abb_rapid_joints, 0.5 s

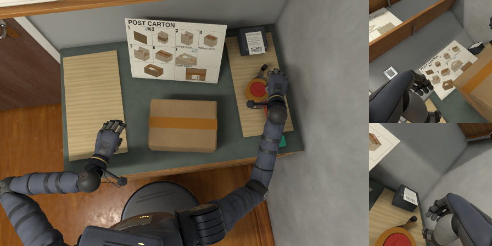R joints 5 44 32 92 37 -50 1, 538 -651 957, 46 -20 -87, 79 -36 50, 22, tips 15 28 124, 21 65 126, 4 66 125, -12 66 122, -28 68 109. L joints 67 36 -74 142 15 -79 68, 442 -6 1042, 46 -28 -84, -73 43 -54, 47, tips 15 -16 124, 21 -78 125, 4 -78 125, -12 -78 122, -28 -80 109. Torso joints 673. Base. Camera 199 -186 2034, 22 -6 -97, -24 -97 0
T_ROB_R: MoveAbsJ [5.3,43.6,32.0,91.7,36.9,-50.4,0.6], vmax, fine, tool0;
T_ROB_R: g_MoveTo 22.4;
T_ROB_R: Set_thumb [15.1,28.0,124.2];
T_ROB_R: Set_index [20.8,65.3,125.6];
T_ROB_R: Set_middle [4.1,65.5,125.0];
T_ROB_R: Set_ring [-12.0,66.3,121.6];
T_ROB_R: Set_little [-27.6,68.4,109.3];
T_ROB_L: MoveAbsJ [66.7,35.8,-73.6,142.2,15.4,-79.0,68.2], vmax, fine, tool0;
T_ROB_L: g_MoveTo 46.7;
T_ROB_L: Set_thumb [14.9,-16.0,124.3];
T_ROB_L: Set_index [21.0,-77.7,125.4];
T_ROB_L: Set_middle [4.0,-77.7,125.4];
T_ROB_L: Set_ring [-12.1,-78.4,121.8];
T_ROB_L: Set_little [-27.8,-80.3,109.1];
Set_torso [673.1];
Set_base [0.0,0.0,0.0];

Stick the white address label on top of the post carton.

T_ROB_R: MoveAbsJ [11.3,38.8,26.3,81.2,34.6,-31.5,-4.6], vmax, fine, tool0;
T_ROB_R: g_MoveTo 22.5;
T_ROB_R: Set_thumb [15.3,27.3,124.8];
T_ROB_R: Set_index [20.8,65.2,125.6];
T_ROB_R: Set_middle [4.1,65.4,125.8];
T_ROB_R: Set_little [-27.6,68.2,109.3];
T_ROB_L: g_MoveTo 47.0;
T_ROB_L: Set_thumb [15.0,-16.2,124.3];
T_ROB_L: Set_index [21.0,-78.1,125.4];
T_ROB_L: Set_middle [4.0,-77.4,125.3];
T_ROB_L: Set_ring [-12.1,-78.7,121.7];
T_ROB_L: Set_little [-27.0,-79.7,109.2];
